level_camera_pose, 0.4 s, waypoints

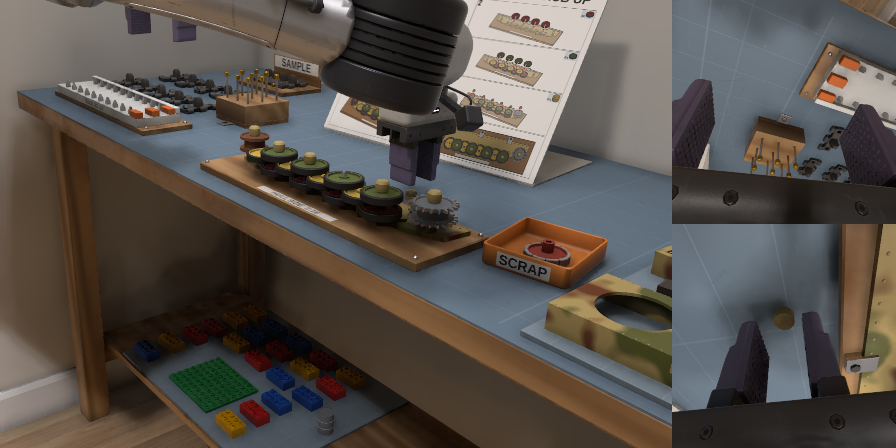R 114 284 922, 0 100 1, -76 0 -65, 28. L -261 143 1143, 0 100 0, -79 0 61, 94. Base. Camera 323, 2 37 93, 100 -4 0
R528571480500600501424500435028 L435536536500600500421500561094 B500500500

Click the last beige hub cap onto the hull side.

R528577481
